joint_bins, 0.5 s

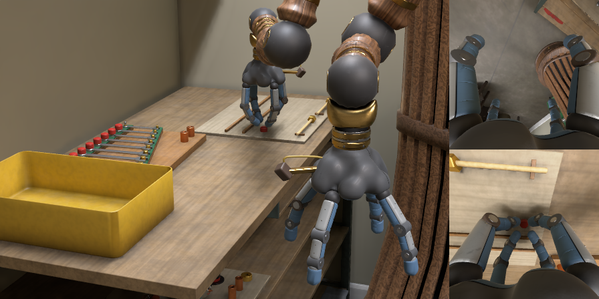R joints -22 28 132 114 -21 -94 -115, 110 -581 47, 0 0 -100, 100 1 0, 29, tips 0 -24 179, 25 0 179, 0 24 178, -24 0 179. L joints -70 37 113 113 -33 -96 64, 477 328 105, 0 0 -100, 44 -90 0, 195, tips 0 110 179, 110 0 179, 0 -110 179, -110 0 179. Torso joints 590. Base. Camera 1157 1236 653, -43 -85 -32, -89 46 -2

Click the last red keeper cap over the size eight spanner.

128 128 130 121 129 135 129 38 128 128 128 128 128 128 128 128 128 128 128 128 128 128 128 128 128 128 128 255 128 128 128 128 128 128 128 128 128 128 128 128 128 128 128 128
